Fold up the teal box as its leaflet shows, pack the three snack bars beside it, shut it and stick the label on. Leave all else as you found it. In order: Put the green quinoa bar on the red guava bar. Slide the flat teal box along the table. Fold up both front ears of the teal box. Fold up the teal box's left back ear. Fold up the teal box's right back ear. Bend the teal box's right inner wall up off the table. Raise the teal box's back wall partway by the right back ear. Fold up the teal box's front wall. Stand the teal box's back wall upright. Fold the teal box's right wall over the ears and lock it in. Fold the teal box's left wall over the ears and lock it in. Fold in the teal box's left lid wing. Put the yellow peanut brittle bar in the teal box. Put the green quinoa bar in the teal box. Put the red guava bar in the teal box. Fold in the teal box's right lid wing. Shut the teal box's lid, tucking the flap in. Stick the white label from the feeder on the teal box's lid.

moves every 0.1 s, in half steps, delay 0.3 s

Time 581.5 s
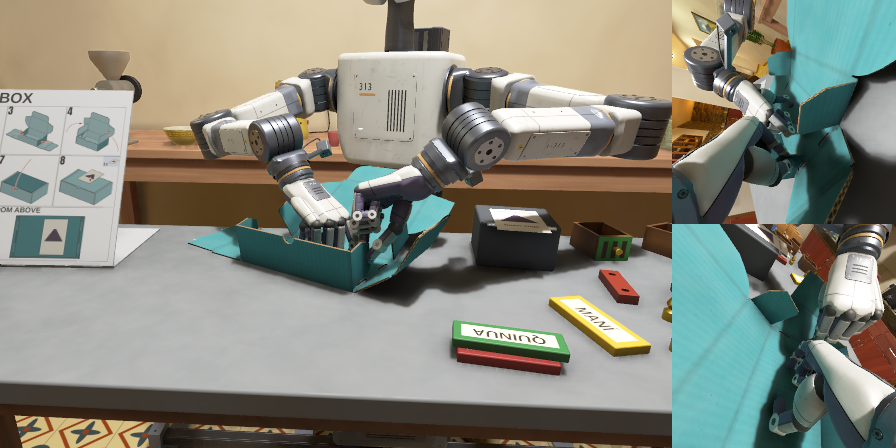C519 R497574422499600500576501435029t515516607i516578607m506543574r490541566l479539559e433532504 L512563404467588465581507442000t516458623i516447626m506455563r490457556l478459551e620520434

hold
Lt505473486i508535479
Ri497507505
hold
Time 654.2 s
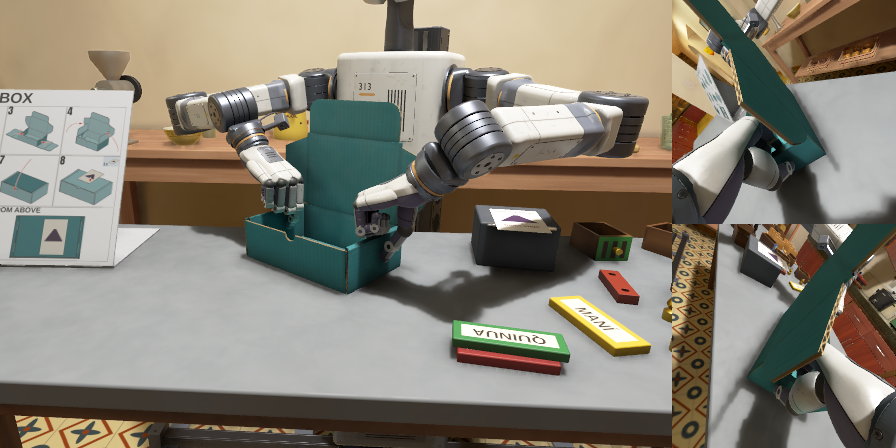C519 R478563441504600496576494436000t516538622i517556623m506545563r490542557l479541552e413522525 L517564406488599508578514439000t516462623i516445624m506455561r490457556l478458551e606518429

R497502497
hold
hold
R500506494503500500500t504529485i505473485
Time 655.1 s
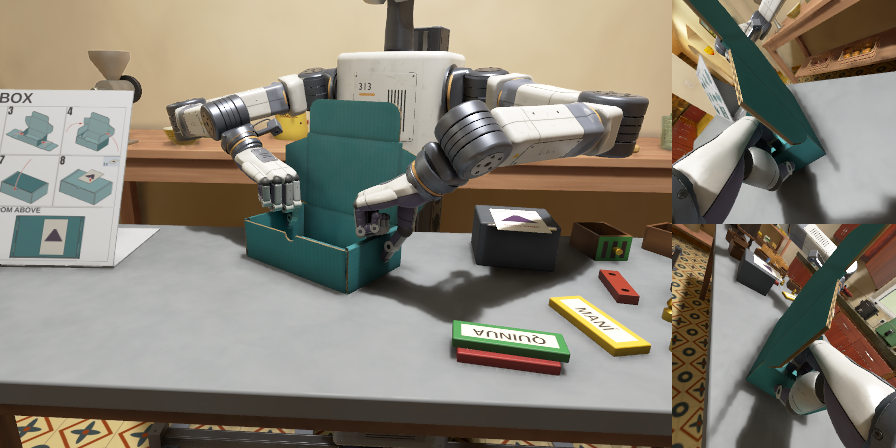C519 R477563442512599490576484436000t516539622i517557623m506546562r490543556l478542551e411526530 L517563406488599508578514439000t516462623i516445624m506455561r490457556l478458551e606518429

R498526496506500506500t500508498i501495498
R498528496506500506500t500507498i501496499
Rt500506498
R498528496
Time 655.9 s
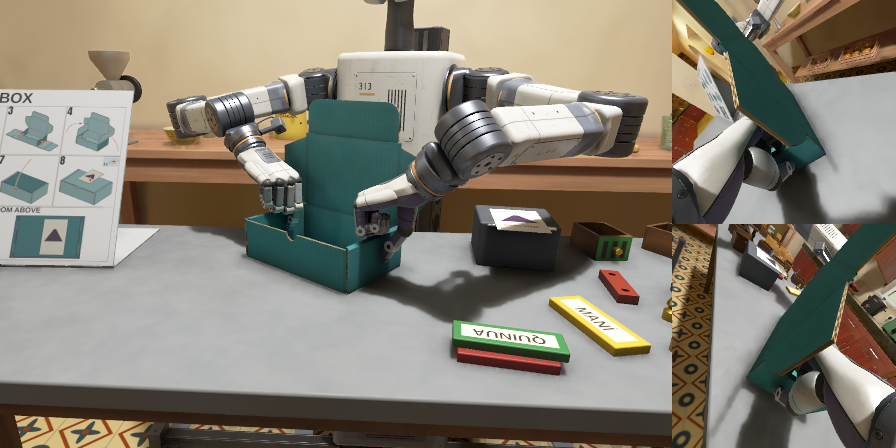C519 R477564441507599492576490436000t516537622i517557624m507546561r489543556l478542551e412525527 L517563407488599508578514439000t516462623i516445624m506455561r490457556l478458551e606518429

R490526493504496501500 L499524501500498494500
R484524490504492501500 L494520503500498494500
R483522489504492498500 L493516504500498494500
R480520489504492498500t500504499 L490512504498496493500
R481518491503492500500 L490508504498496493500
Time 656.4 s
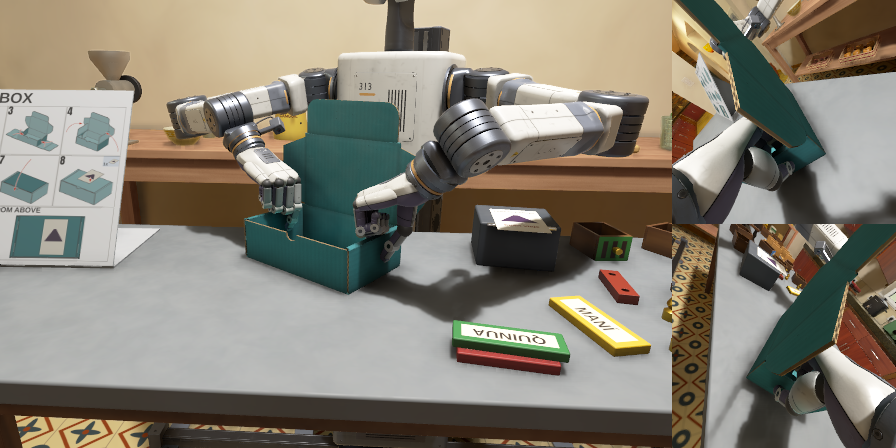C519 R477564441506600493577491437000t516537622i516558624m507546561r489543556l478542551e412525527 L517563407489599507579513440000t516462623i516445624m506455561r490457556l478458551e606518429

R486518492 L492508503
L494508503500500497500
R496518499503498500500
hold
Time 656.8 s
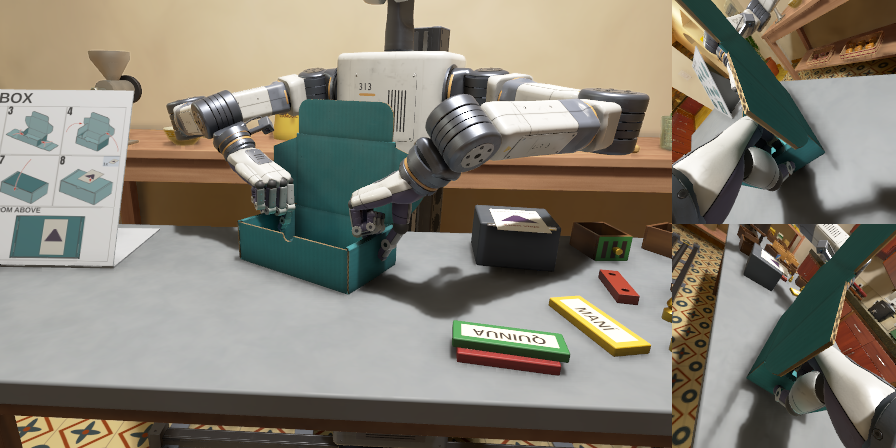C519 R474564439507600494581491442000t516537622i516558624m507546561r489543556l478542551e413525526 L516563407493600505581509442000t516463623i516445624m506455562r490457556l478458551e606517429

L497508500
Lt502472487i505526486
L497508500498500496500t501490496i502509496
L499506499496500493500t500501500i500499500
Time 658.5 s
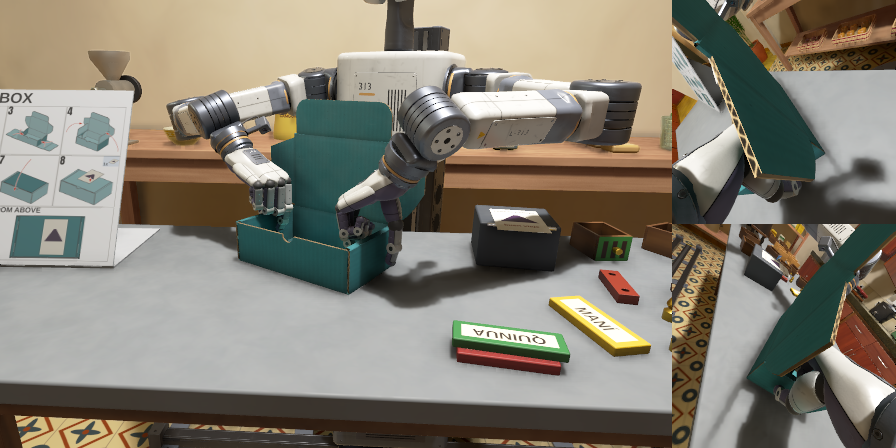C519 R473564439507600494581491443000t516538623i516558624m507546562r489543556l478542551e413525526 L513565409505600497581494442034t515487624i515420625m506457575r490459564l478460557e602513427

L489510506493500490500l500501501
L487512507491500489500
L489516506493500490500
L492522503496500493500t500499500e486494498
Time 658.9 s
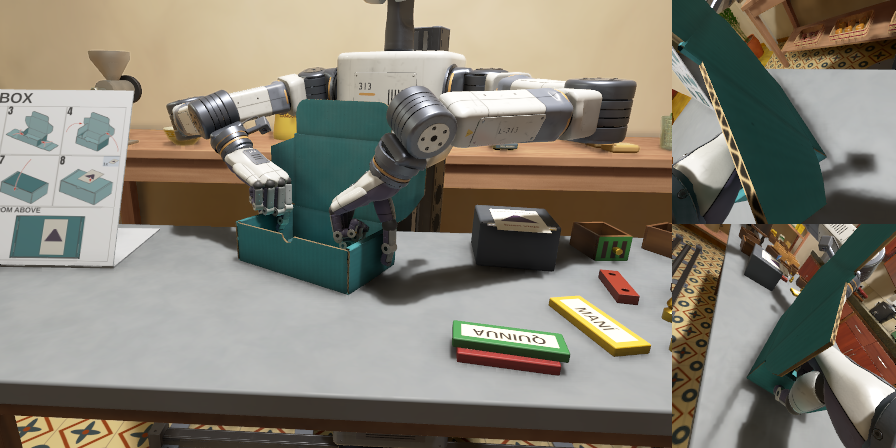C519 R473564439507600494581491443000t516538623i516558624m507546562r489543556l478542551e413525526 L512566410510599493580488442034t515487624i515420625m506457575r490460566l479460559e598512427

L494528500t500497500
L497526500t500496500i500501500
Lt501491500i501506500m500500499r500500499l500500499
Lt501485499i501510499m500500497r500500497l501500497
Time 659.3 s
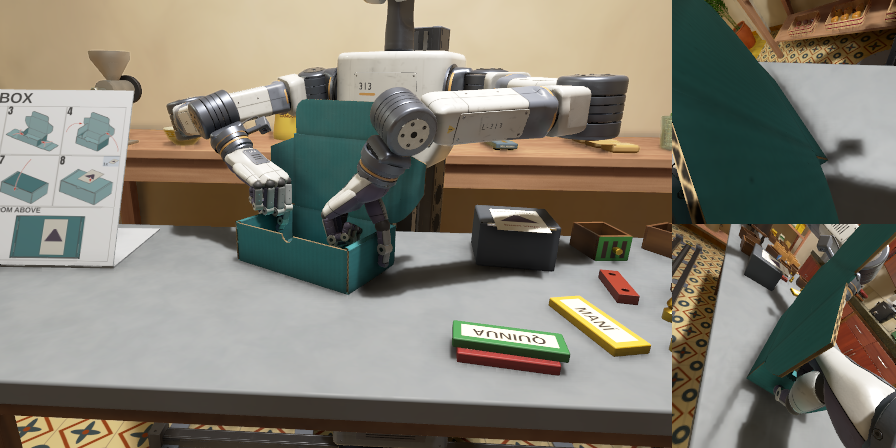C519 R473564439507600494581491443000t516538623i516558624m507546562r489543556l478542551e413525526 L510568411516598489580481443037t515491624i515420625m506457574r490460566l478461560e596511426

Lt501482499i501513499
Rt501506498 Lt501485500i501510499m500500497r500500497l501499497
R499516499t500503499i500497499 L499522499t501492501i500499501m500500497r500500497l501499497
R498512496t500501500i500501500 Lt501496501i499494501m500500497
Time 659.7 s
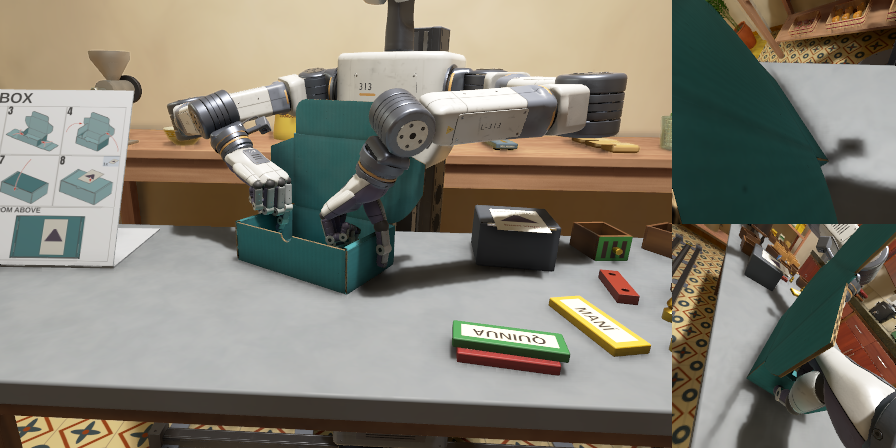C519 R473564439507600494581491443000t516538623i516558624m507546562r489543556l478542551e413526526 L510568411515598489580482443036t515490624i515423625m506457573r490460565l478461559e596511426

R498508496503500503500t500498500i500503500 L499522499t501498501i499492501m500500497r500499498l500500498
R500504494t500496500i500505500 L501524499t501498500i499491501l500499499
R501490496503500503500t500488501i500512501m500500502r500499502l500499501e500482494 Lt501499500
R500468494504500504500t500472501i499524502m500497504r501496503l501497503 L503524497i499490501m500500501r500499501l500500501
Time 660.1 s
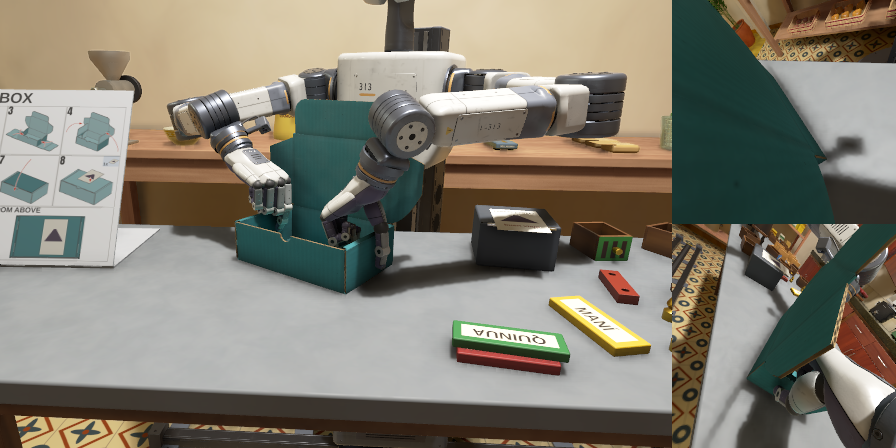C519 R473564439507600494581491442000t515536623i516558624m507545562r489543556l478542551e413525526 L510569411516598488580480443028t514487624i516432624m507457569r490460561l479460555e596511426

R496448502504504507500t500470501i499525501m500498507r500499505l501498505 Lm500500503r500500502l500501502
R488442513500510506500t499480500i499518500m500498508r500499504 Lt500500501r500500503l500501503
R475450526493516502500t500492500m500500506r500500506l500500502 Li499490502m500500503
R466470539484524496500i500503500m500501505r500499505l500500502
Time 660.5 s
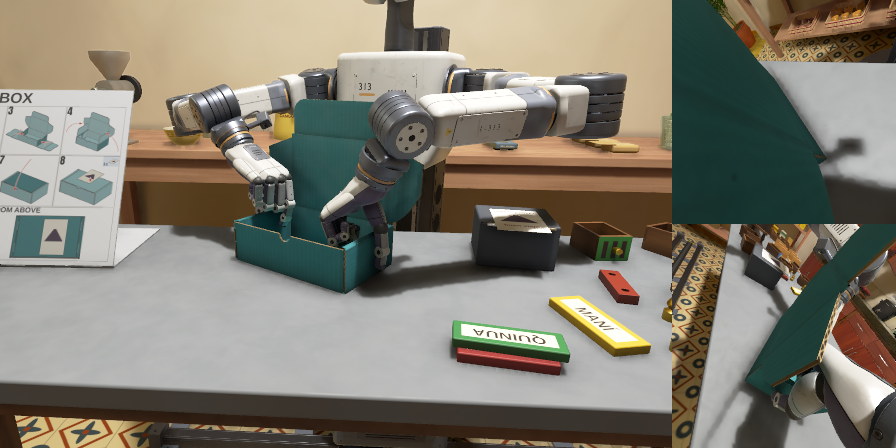C519 R473560439505600496581494442018t515524624i516571625m507545564r490542557l478540552e413522525 L510569411515598489580481443029t515488624i516432624m507457568r490459560l479460554e596511426

R460484548479528491500r500500504 Lt500499500i499490502r500500501l500500501
R459490552477530489500r500500502 Lm500500501
R457490551477530489500l501500502e473502610
R459492549476530491500e480496611 Lr500500501
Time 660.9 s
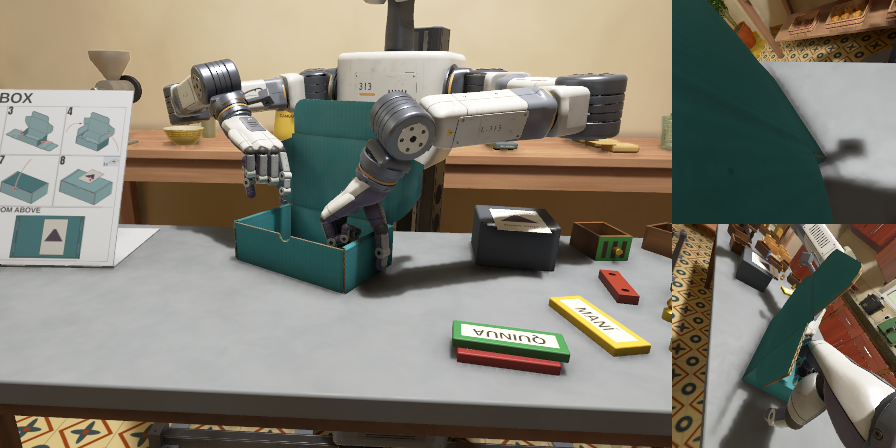C519 R469550444502600491575492434046t515504624i515589625m507543572r490540564l478539556e409517532 L510569411515598489580482443030t515489625i516431623m507457571r490459563l479461557e596511426

R466494550479528491500
R477494550483522492500l500500501 Li499489502m500500501
R493496548487516493500
R514498546491510497500
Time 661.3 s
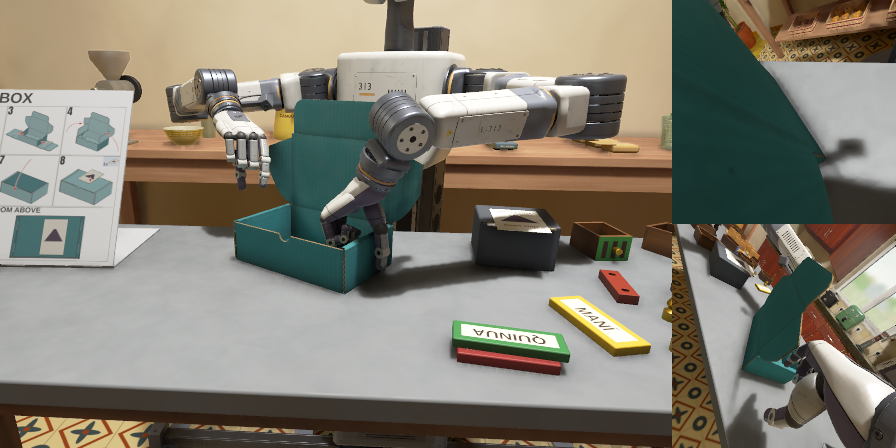C519 R460547454505596473558475422047t515504624i515589625m507544574r490540566l479539558e402518556 L510569411515598489580482443030t515489624i516431623m507457572r491459564l478461558e596511426

R532502542 Ll501500501
R540504533
R544510512
R546516486
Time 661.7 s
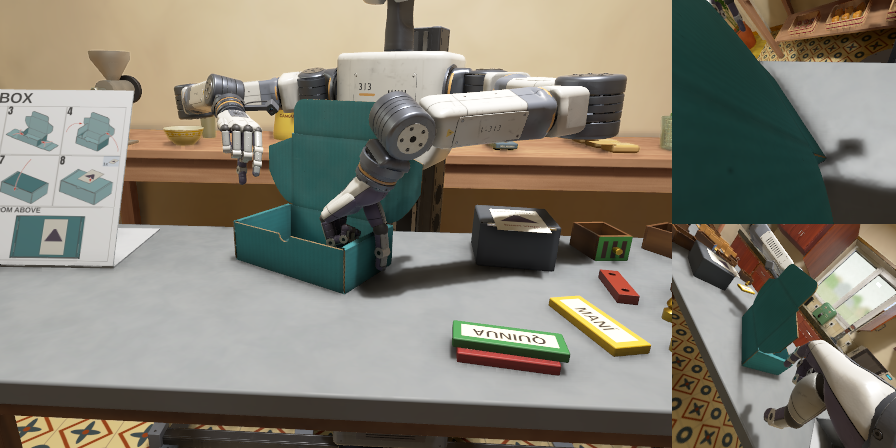C519 R459546465505592462546464419047t515504624i515589625m507544574r490540566l479539559e402518572 L510569411515598489580482443030t515489624i516431623m507457573r491459564l478461558e596511426

R538516475
R519510483
L504524498
hold
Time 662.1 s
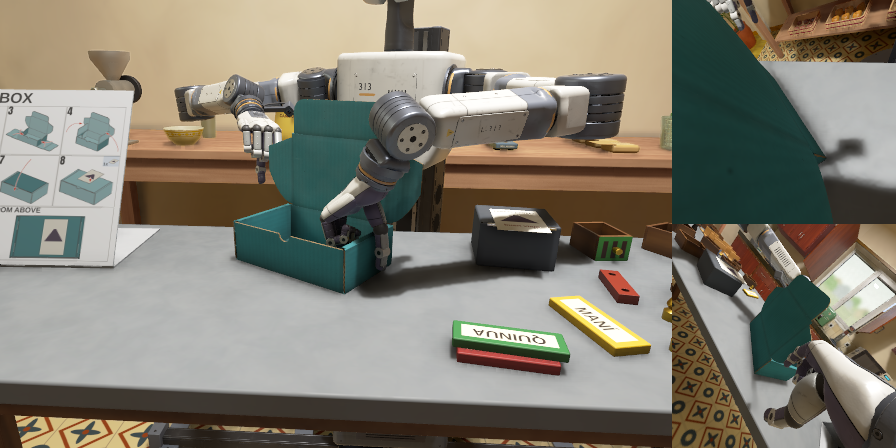C519 R469548468505592462546464419047t515504624i515589625m507544574r490540566l479539559e402521567 L510569411515598489580482443030t515489624i516431623m507457573r491459565l479461559e596511426

hold
R487502488501498499500
R474502478501494499500
R467502474501492499500
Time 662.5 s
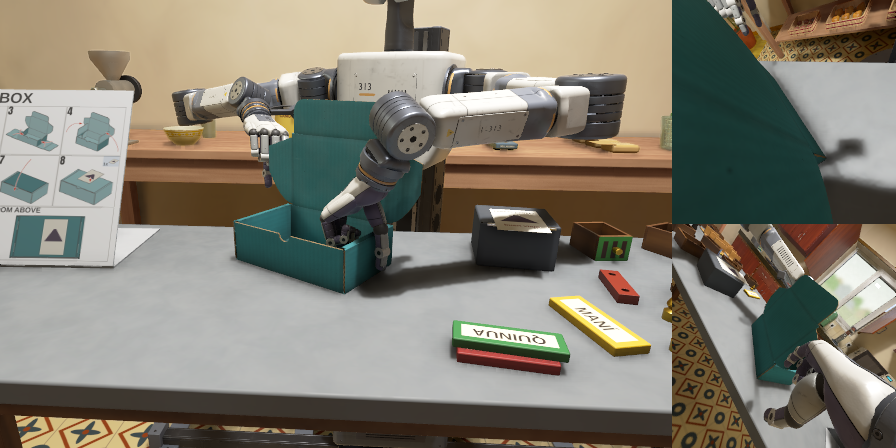C519 R471548467505592462546464419047t515504624i515589625m507544574r490540566l479539559e402521566 L510569411515598489580482443030t515489624i516431623m507457573r491459565l479461559e596511426

R470500471501490496500
R474500467504486493500
R476500461505484491500
R481500459504482490500
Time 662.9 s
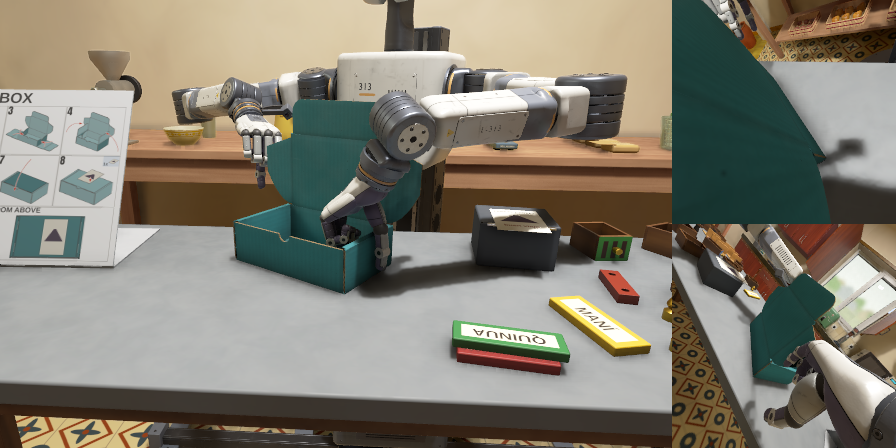C519 R466548463508593463549464421047t515504624i515589625m507544574r490540566l479539559e402520566 L510569411515598489580482443030t515489624i516431623m507457573r491459565l479461559e596511426

R486500462504482490500i499503500e503502465
R492500473504488493500
Ri499504499
hold
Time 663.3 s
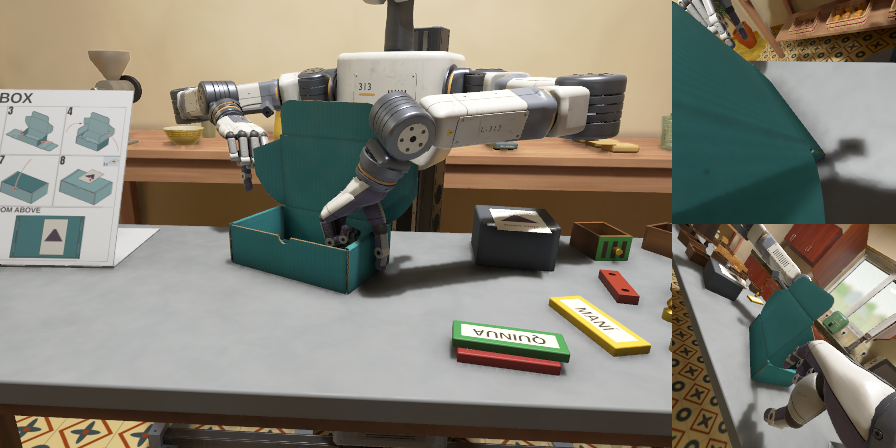C519 R462548457516593466555463425046t515504624i516587626m507544574r490540566l479539559e402520562 L510569411514598489580482443030t515489625i515430623m507457573r491459565l479461559e596511426

Ri499504499
hold
R503504503500504503500 Lt500490499i501500501m500500499l500500499
R507504513497510506500 L507524498t501474496i502514498m500500497r499500498l500500498
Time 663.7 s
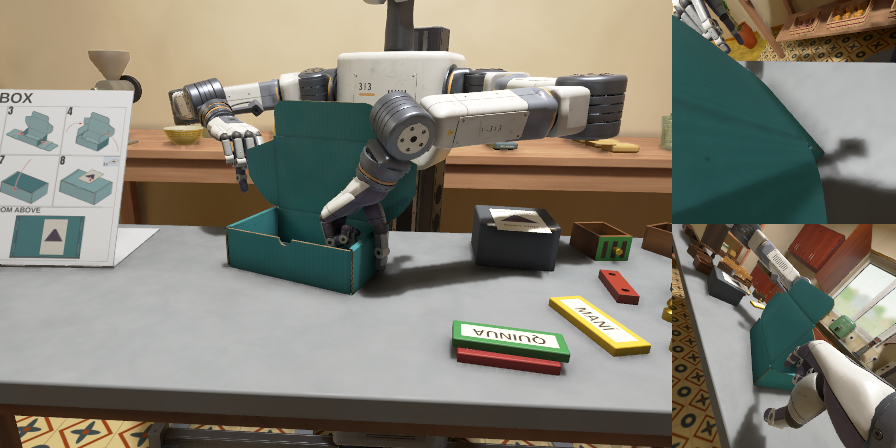C519 R462548455521593469558463428047t515504624i515589625m507544574r490540566l479539559e402520559 L510569411514598489580482443030t516489625i515430623m507457573r491459565l479461559e596511426

R512504522496514507500 L508524497t503461489i504528491r499500497
R513502529496516507500i500500501 L510524496t503461488i505529490m500500497l500500497
R513502529496516507500i501498501 L504514496500502497500t503471489i503520492m500500497r500500497
R513502527496514507500 L503510497500504497500t500485496i499509498m500500497l501499498
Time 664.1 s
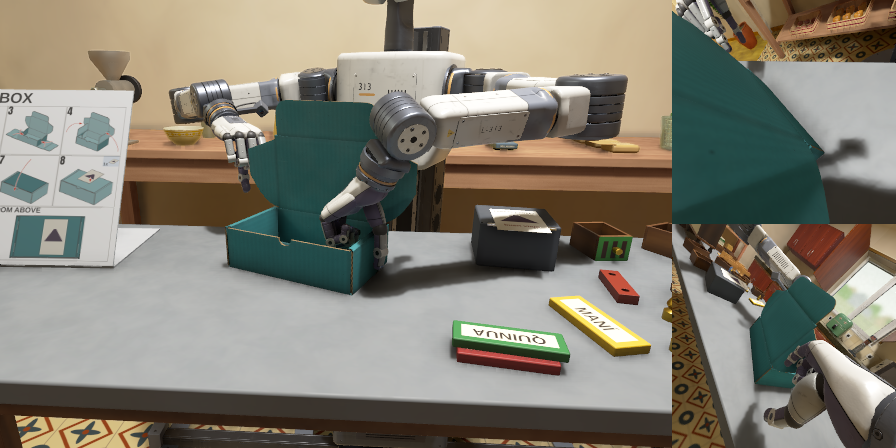C519 R463548457517593467556463426048t515504624i514591625m507544574r490540566l479539559e402520561 L510569411514598489580482443019t516480624i516436622m507457571r490459564l479461557e596511427

R513502521497510506500 L503510497501508499500t497493499i495501501m500500497r500500497l501499498
R512502514499506504500 L501510496500510500500t498498500i497496502m500500497l500499498
R512502508500504503500 L500512494500514500500t499500501i498493503m500500497r500499497l500500498
R513502510500504500500 L500512494500514500500t499502501i498491503m500500497l500500498
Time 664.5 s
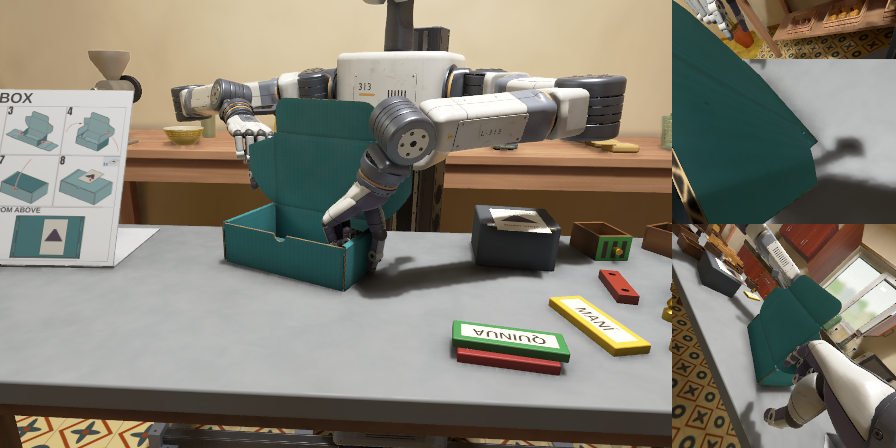C519 R465548462509592463550463421047t515504624i515590626m507544574r490540566l479539559e402519566 L511570411516598489579480441000t517467622i518448620m507456568r490459561l479460555e596512426

R513502510500504500500 L501512496501514501500t499503501i498489504m500499498r500499498l500499499
R513504510 L501512496501516501500t499504501i498488504m500499500r500499500l500499500
R509502505500502500500 L501512496501512499500i498487504m500500502r500500502l500500502
R504502501 L501512496501506499500t499504500i498487504m500501504r500501503l501501503
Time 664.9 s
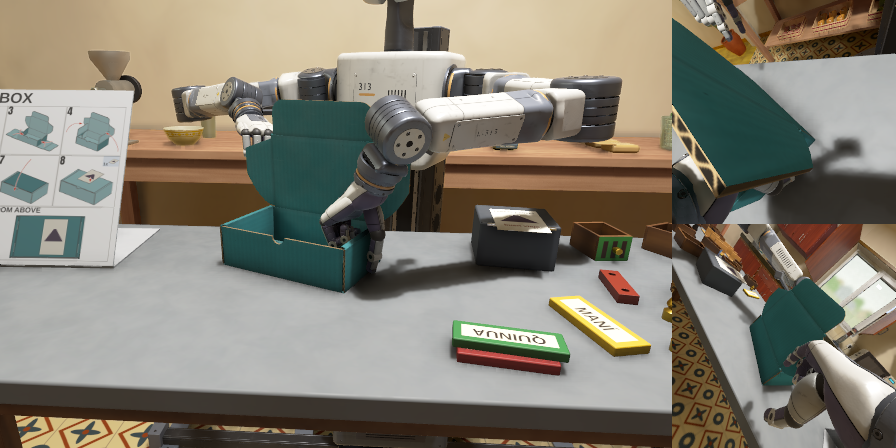C519 R468548465506592462547464420047t515504624i515590626m507544574r490540566l479539559e402519567 L510570410515598487573480435003t516470623i517447621m507456565r490458558l479460552e594512426

Lt499507501i497477505m500501506r500501505l500502504
Li497474505
Li497472504
Lt500502500i497471504m499500503r500500502l501500502
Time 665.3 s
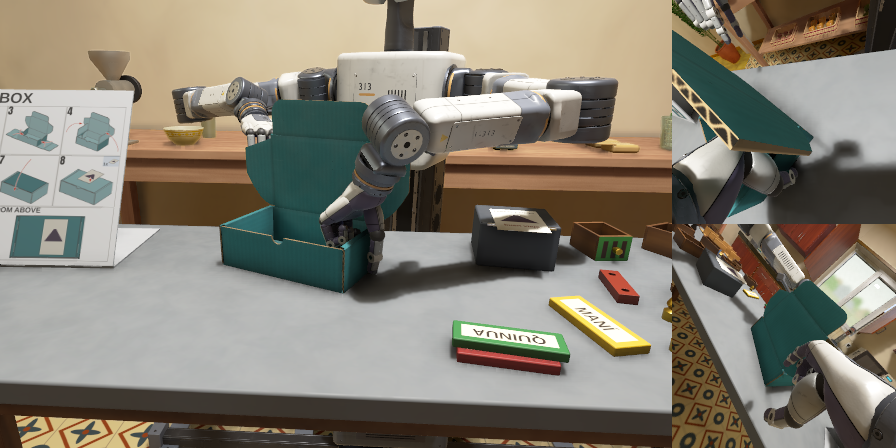C519 R469548466506592462546463419047t515504624i515590626m507544574r490540566l479539559e402520567 L510570410514598487569481430010t515475624i517444621m507456568r490459561l479460555e593512426

Li497471503m499500504r500500502
L500504497i497471502m499500504r500500502
Li497472501m500501504l500500502
L500510497500500500500i497475500m500502503r500501501
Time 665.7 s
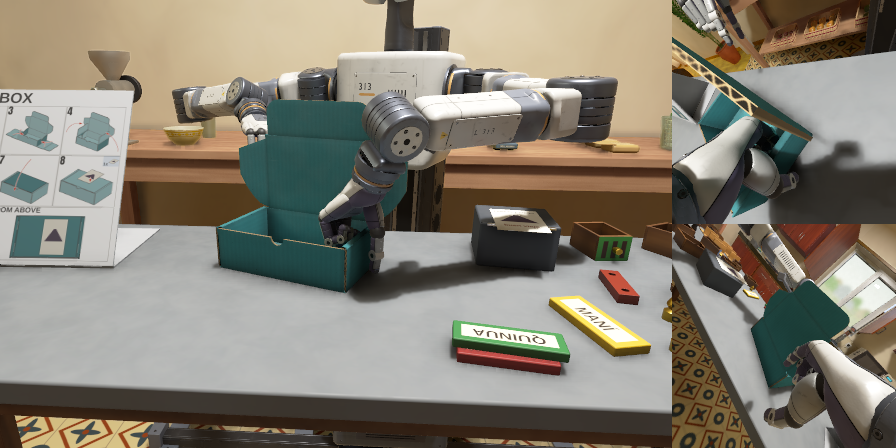C519 R469548467506592461546463419047t515504624i515590626m507544574r490540566l479539559e402520567 L510569410513598487569481430019t515479625i516435623m506455572r490459564l478461557e592512426

Lm500503503r500501501
Li498485500
L503518497i499488500
L504522496i499493500m501502500
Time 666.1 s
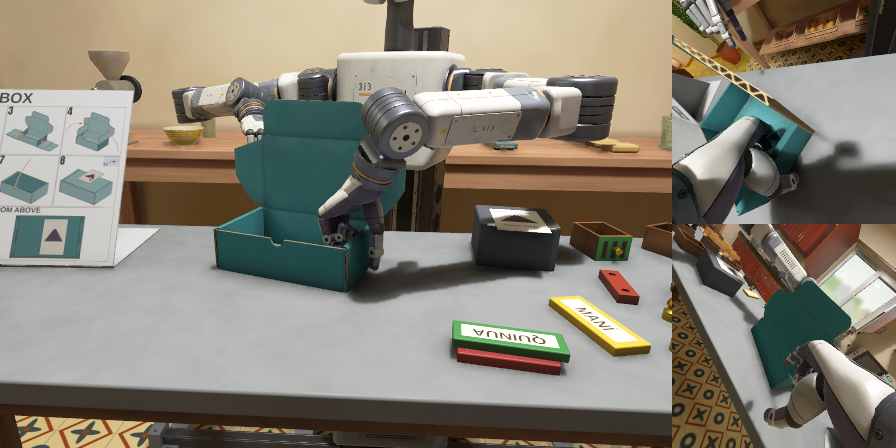C519 R469548466506592462546464419047t515504624i515590626m507544574r490540566l479539559e402520567 L510568410513598487568481430027t515479624i515420626m506455576r490460566l478461559e592512426

L506528497i499496500
R501502499 L507532496i500498500m501502499
L508538497i500499500m500502499
R500502497503500500500 L510542496i500501500m500502499
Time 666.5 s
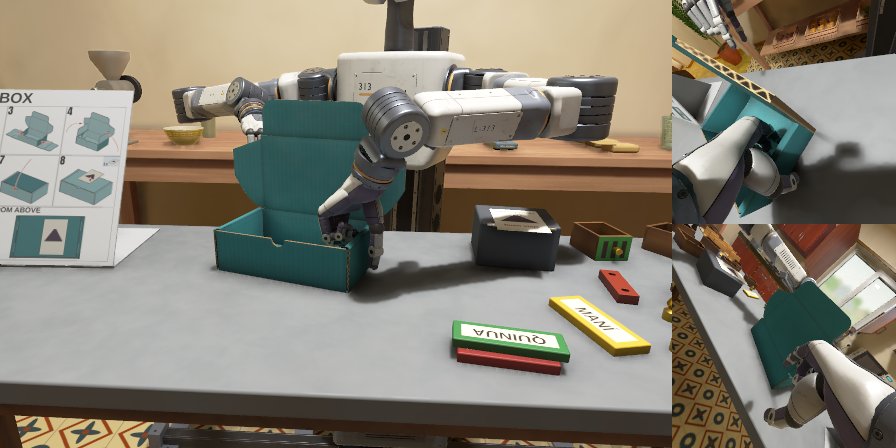C519 R469548466506592461546463419047t515504624i515590626m507544574r490540566l479539559e402520567 L510568410512598487569482429029t515480624i514416626m506456577r490460566l478461560e592512426

L511544494497498494500i500502500m500501499
R500502494 Li501502501m500501499
Li502503501m500500499
Li502503501m500499500
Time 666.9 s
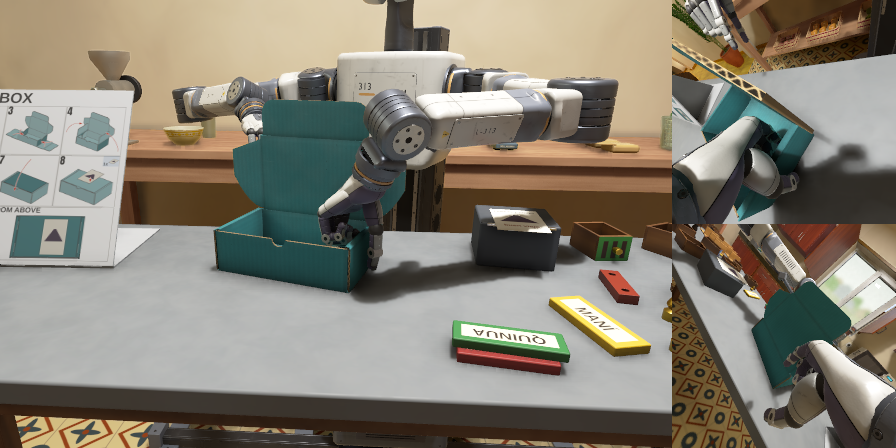C519 R470548467506592462546464419047t515504624i515590626m507544574r490540566l479539559e402520567 L509568411510599488569484429026t515480624i513419625m506458576r490460566l478461560e593513426

Li502503501
Li502502501m500498500
hold
hold
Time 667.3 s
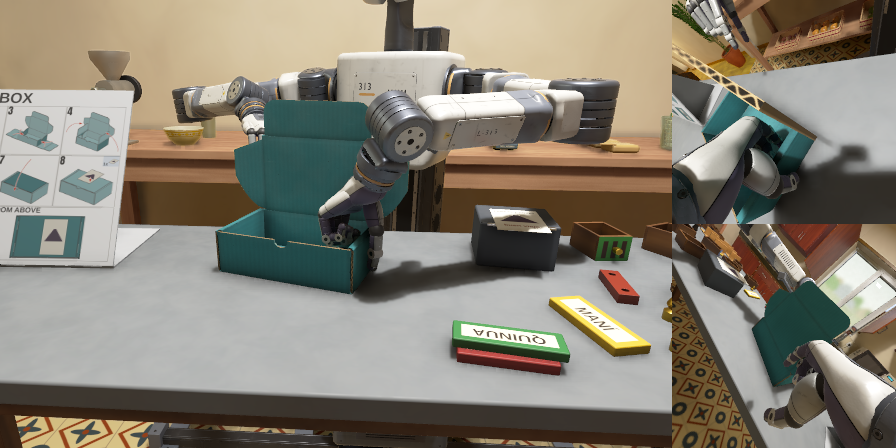C519 R470548467506592462546464419047t515504624i515590626m507544574r490540566l479539559e402520567 L509568411510599488570485430024t515480624i514425625m506458575r490460566l478461560e593513426

R500502492
Lt500496500
hold
Lt500494499i501497502
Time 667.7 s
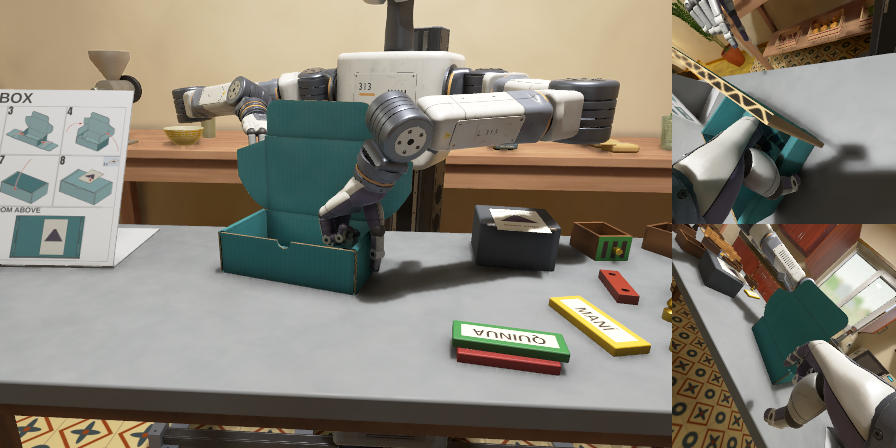C519 R470548467506592462546464419047t515504624i515590626m507544574r490540566l479539559e402520567 L510569410510599488570484430026t515483625i515428625m506456575r490460566l478461560e593513426

Lt499493499i500496502
Rt500502500 Lt499492499
R476498485506506497500t500504500i500497500 Li500495502
R443490473510514493500 Lt499491499i500494502
R421484464514518491500i500497500 Lt499491499
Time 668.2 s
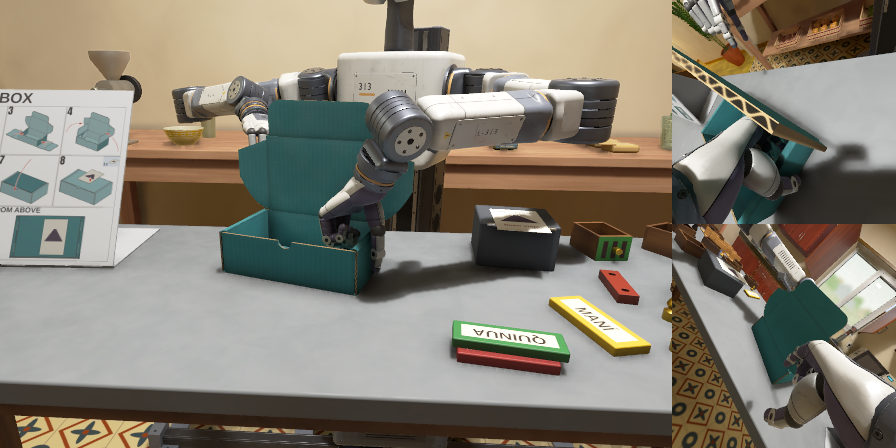C519 R470548467506592462546464419047t515504624i515590626m507544574r490540566l479539559e402520566 L510568410510599488570484430026t516483625i515429625m506456575r490460566l478461560e593513426

R417484462514520491500t500505500i500497500 Lt499490498
R427484458514516491500t500501500i500501500 Li500493501
R441484452511514494500t500506500i500495500 Lt499490498
R465486441507508496500t500498500i500500499 Lt499489498i500493501
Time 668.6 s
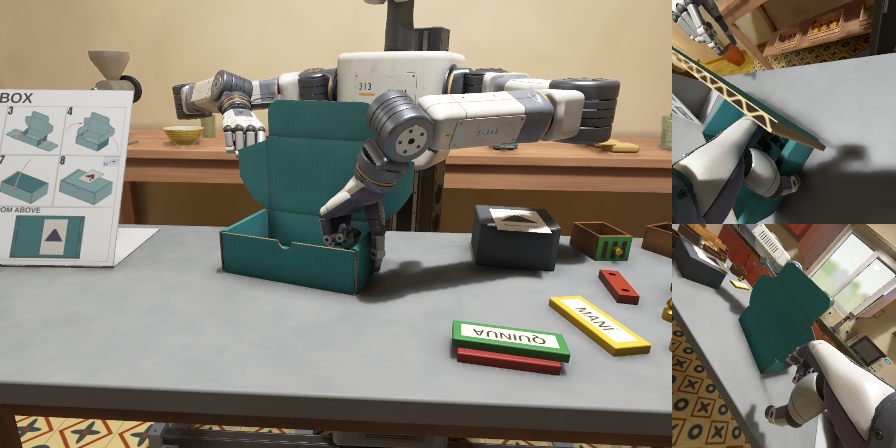C519 R459545463506595468537468413042t515508624i515586626m507544574r490540566l479539559e402518567 L510568410510599488570484430025t515483625i515429626m506456575r490460566l478461560e594513426

R487488435
R510490440i500502500 Li500493501
R528492450e506490445 Lt499489499
R543494458500502500500e509494445 Li500493502
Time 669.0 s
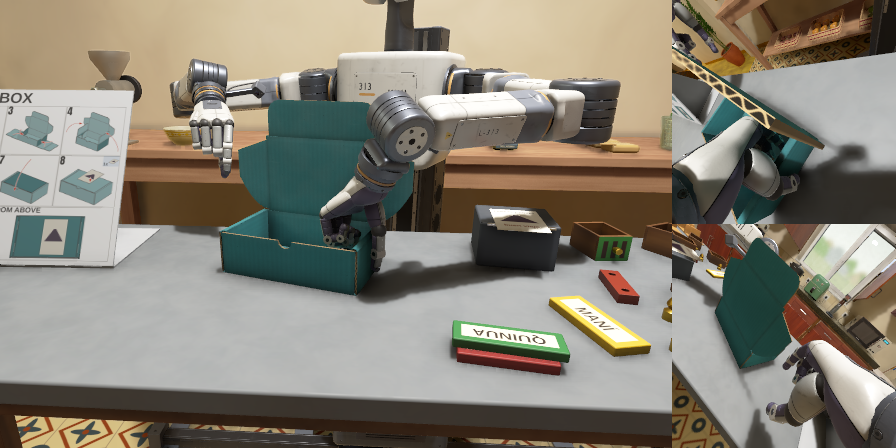C519 R449542454509596473528472408038t515511624i515584625m507544574r490540566l479539559e402516562 L510568410510599488570484430024t515481624i515428625m506456575r490460566l478461560e594513426

R549494463e510494446 Lt499489498i500493502
R546498466e512502450 Lt499489498
R540498469e512500456
R530500471500498500500e510496463 Lt499488498i500493502
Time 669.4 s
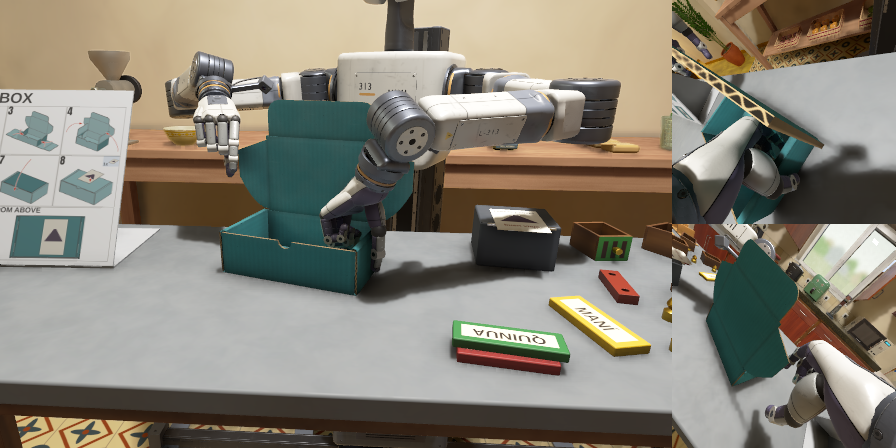C519 R457539444508596474528472408041t515508624i515585626m507544574r490540566l479539559e403515548 L510568410510599488570484430024t515481625i515427625m506456575r490460566l478461560e594513426

R523500470500496500500e510498466
R506502467500494500500 Li500492502
R493504463500490500500 Li500492501
R491506461500486497500
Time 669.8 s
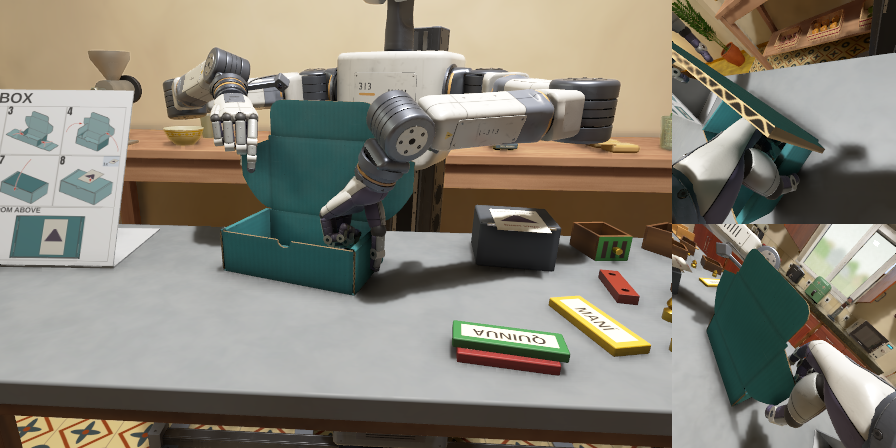C519 R463538440508596473528472408041t515508624i515585626m507544574r490540566l479539559e405515541 L510568410510599488570484430024t514481624i515427626m506456575r490460566l478461560e594513426

R495506459500480494500
R500508459501476493500t499503500 Lt500489498
R506508459500474492500 Lt500489498
R508506469500482492500t500506500 Li500493501
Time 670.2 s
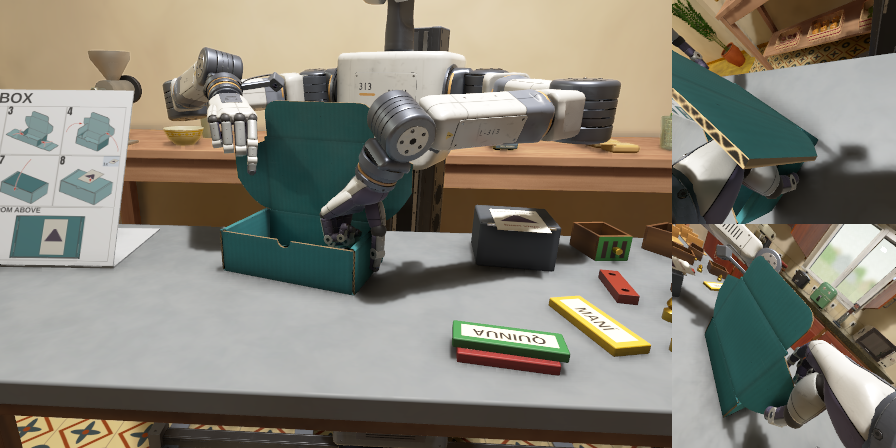C519 R463538433511596474535472411044t516506624i515585626m507544574r490540566l479539559e407516536 L510568410510599488570484430023t514480624i515427626m506456575r490460566l478461560e594513426

Rt501507501
R501504490501498499500t502508501
hold
Rt503507500
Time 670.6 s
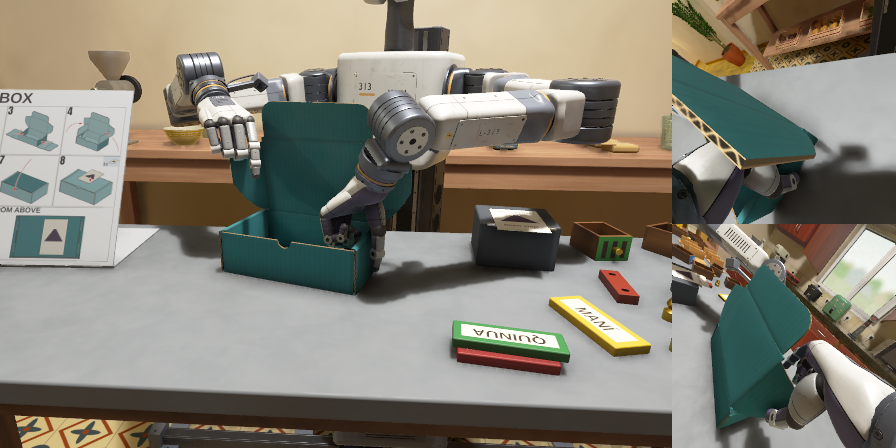C519 R465539428520595476547470417045t513504624i515585626m507544574r490540566l479539559e409518531 L510568410510599488570484430023t515480625i515426625m506456575r490460566l478461560e594513426

Rt503507500
hold
hold
R511504488501492496500t503505500 L506538497i500494501
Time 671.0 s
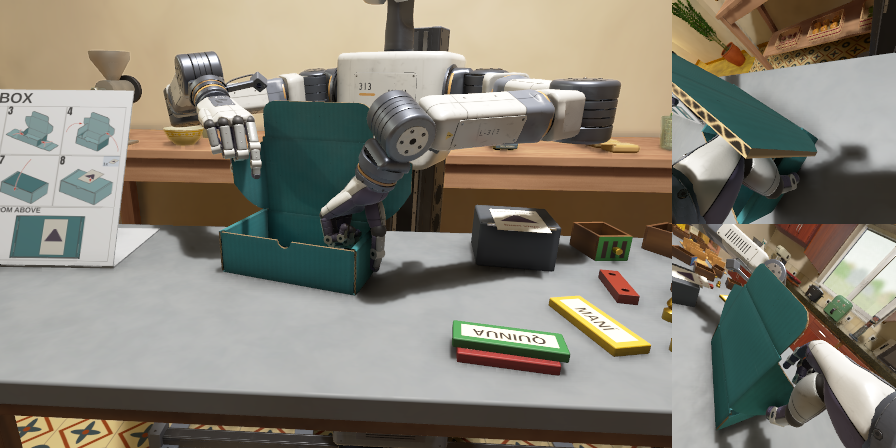C519 R465539427520595477547470417042t514508625i515585626m507544574r490540566l479539559e410518530 L510568410510599488570484430023t515480625i515426625m506456575r490460566l478461560e594513426

R522504482503484491500 L506536497
R531504482504482490500 L506534497
R536504488505482491500 Lt500489497
R541502495504484490500 L506532497
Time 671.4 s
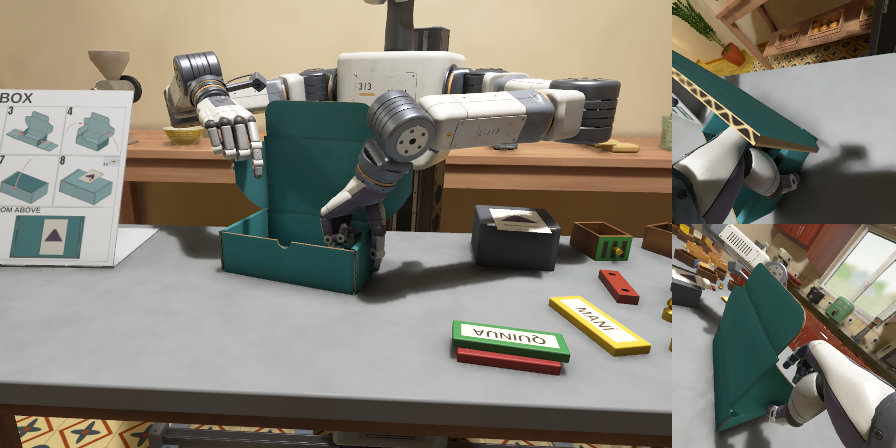C519 R466538427522595478549469419040t514509625i515585626m507544574r490540566l479539559e410519529 L510568410510599488570484430023t515480625i515426625m506456575r490460566l478461560e594513426

R541502500504486490500t504502500
R541502503504488490500
R541502506505488491500t504500500e508504488 Li499496501
R541502509504488493500e507502490 Lt501491498
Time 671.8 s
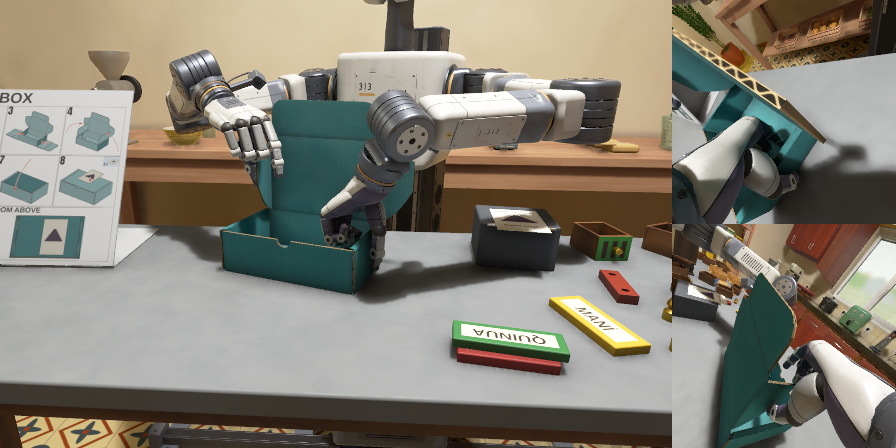C519 R474538426531594483557468424038t514511624i515585626m507544574r490540566l479539559e413521524 L510568410511599488570484430023t515478624i515425625m506456575r490460566l478461560e594513426

R538500512504488493500t503499500 Lt501492499i499497502
R539500515504488493500t502500500
R536500515503492494500 Li499497501
R526502508501496496500 Lt502492499i499497501
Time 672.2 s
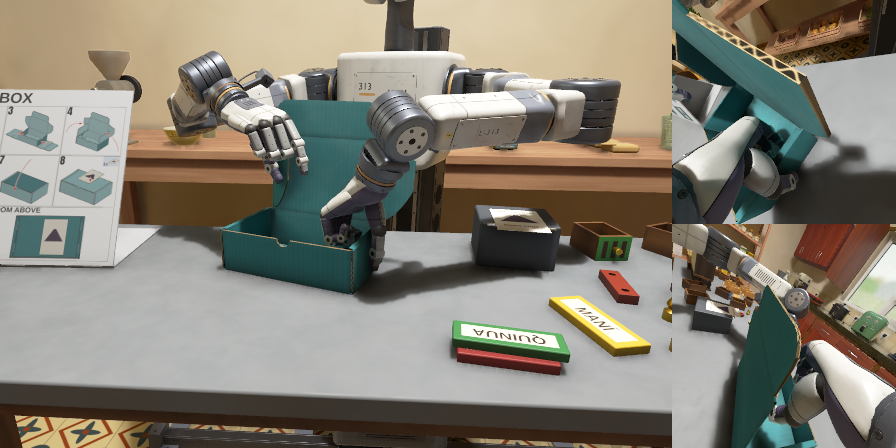C519 R483538429537592489562467429041t515509624i515585626m507544574r490540566l479539559e416523521 L510568410511599488569484430023t514478624i515425625m506456575r490460566l478461560e594513426

hold
R501504496501500499500
Rt503503500 Lt503493499
Lt504492499i499496500
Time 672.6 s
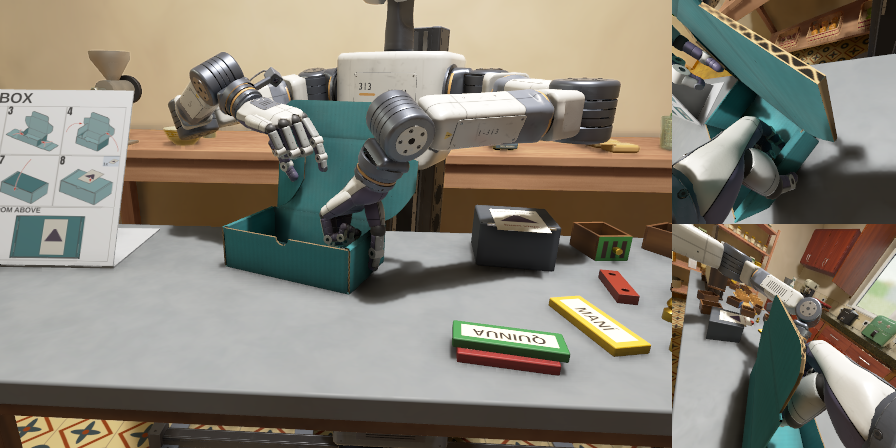C519 R488537432540591492564465432042t515507624i515585626m507544574r490540566l479539559e416524520 L510568410511599488569484430022t513479624i515427626m506456575r490460566l478461560e594513426

R500504497t501513500i500489500
R502504504 Lt504493499
R503504508t501512500i500489500
R502502510t502510500 L506532494t504493499i498497501
R498500496503496500500t502508500i500494500
R492498473501488501500t503508499i501489498m500500499r500500499 Lt505493499
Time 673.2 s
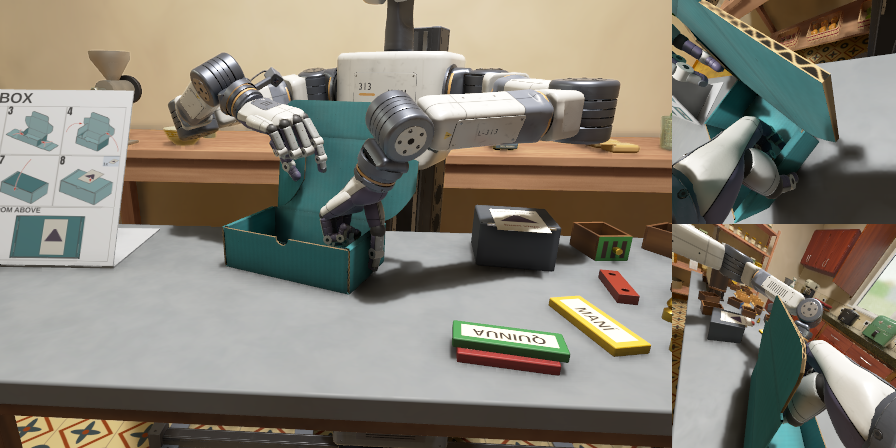C519 R489537432540591492565465432031t514514624i515577626m507544574r490540566l479539559e416524520 L510568410511599488569484430022t514479624i515426625m506456575r490460566l478461560e593513426

R482496450500488500500t504523494i503474492m500500497r500500497l500501498
R469498437499494501500t505535487i505465485l501500497 Lt505493499
R455500440499502507500t503525491i503479491m500500497r500500497l501501497e516480474
R445506450498506514500t499486504i497520506m500500502r500500502l500500502 Lt505494499
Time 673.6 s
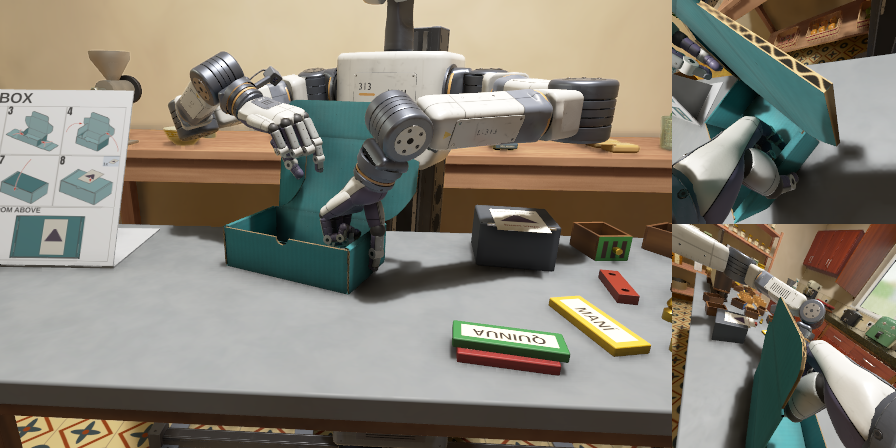C519 R488537433540591494567466434019t513522624i516569625m507544574r490540566l479539559e417524519 L510568410511599488569484429023t514479624i515427625m506456575r490460566l478461560e593513426

R438514469498504520500t500484505i497522507r500500502l500500502 Lt505494499
R435522490499498527500t500485504
R435528504499492533500m499500501r500500502l500500501 Lt505494499i498496501
R435532510499488535500
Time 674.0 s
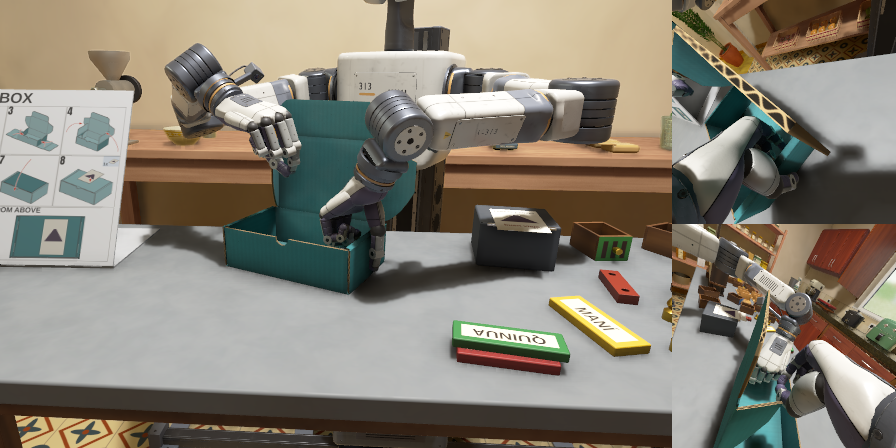C519 R480536422536593493569468435000t515539620i517551620m507544571r490540563l479540557e421521513 L510568410511599488569484429023t514479624i515427625m506456575r490460566l478461560e593513426

R451546511501490528500m500500501r500500501
R472568509502494516500e490514516
R489578506502498507500e492522514
R497572500
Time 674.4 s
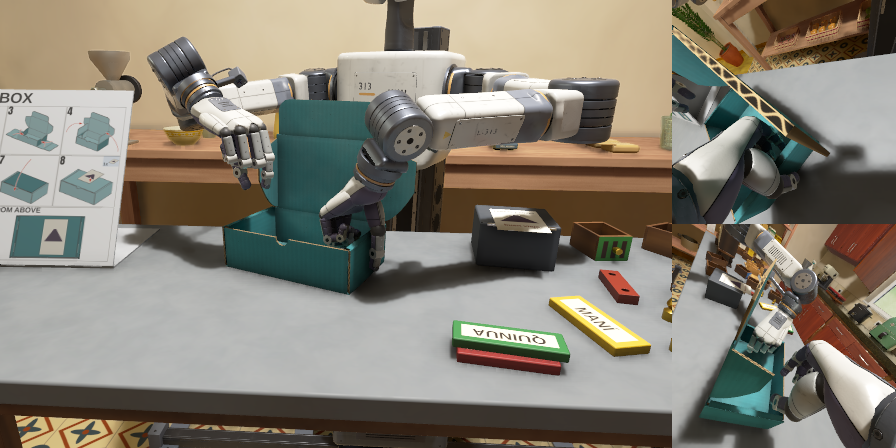C519 R465542423514599493578485440018t515524624i515570626m506544574r490540566l478539559e419518515 L510568410511599488569483429022t516479624i515427625m506456575r490460566l478461560e593513426

R500562497 Lt503495499
R500558497
R500546497 Li499495502
R500526497
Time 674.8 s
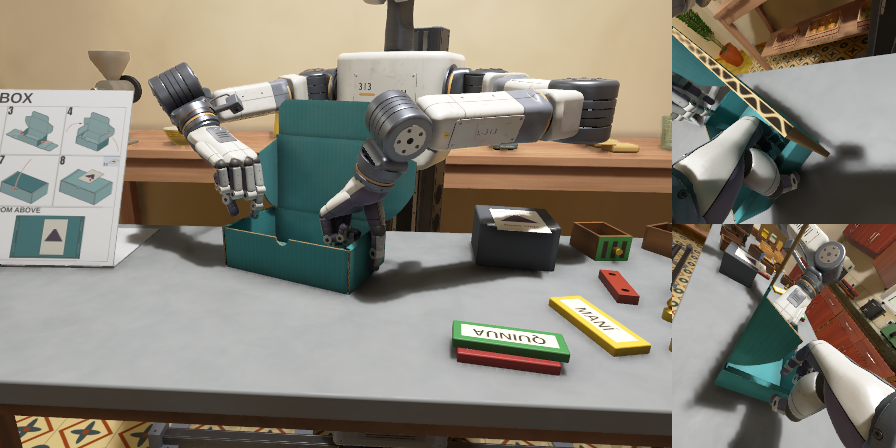C519 R463554425508599494580489441018t515524624i515570626m507544574r490540566l478540559e418522517 L510568410511599488569483429022t516479624i515427625m506456575r490460566l478461560e593513426

hold
Rt500501500 Lt502495499
hold
Rt500505500i500494500 Li499494500
